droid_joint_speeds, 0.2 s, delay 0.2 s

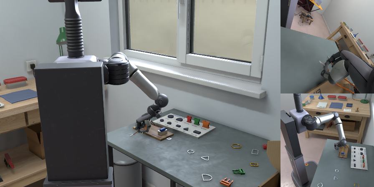R joints 91 -4 -46 108 -82 85 -2, 302 -270 29, -7 2 -100, 23 97 0, 0, tips 15 32 90, 16 43 93, 6 39 52, -8 37 46. Torso joints 828. Base. Camera -1234 -214 742, 95 -3 -31, -4 -100 -2

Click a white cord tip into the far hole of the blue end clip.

[0.13, 0.40, -0.10, 0.36, 0.30, 0.55, -1.29, 1.00, 0.000, 0.000, 0.000, 0.000, 0.000, 0.000, 0.000, -0.005, 0.005, 0.000, 0.000, 0.005, -0.005, 0.000, 0.000, 0.00]
